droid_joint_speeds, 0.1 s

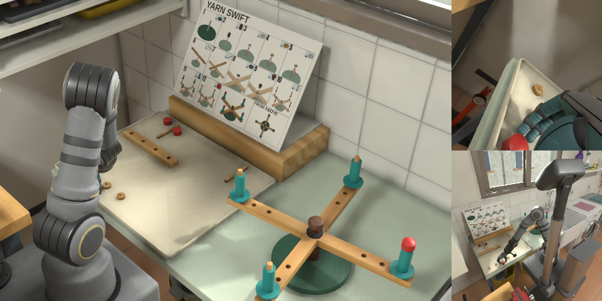R joints -14 23 30 134 -59 -10 27, 295 301 23, 0 0 -100, 31 95 0, 27, tips 12 19 105, 17 59 106, 3 60 105. Torso joints 579. Base. Camera -265 -717 991, 57 56 -61, 70 -72 0

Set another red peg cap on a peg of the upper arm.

[0.00, 0.00, 0.00, 0.00, 0.00, 0.00, 0.00, 0.90, 0.000, 0.011, 0.000, 0.000, -0.014, 0.000, 0.000, -0.012, 0.000, 0.000, 0.000, 0.000, 0.00]
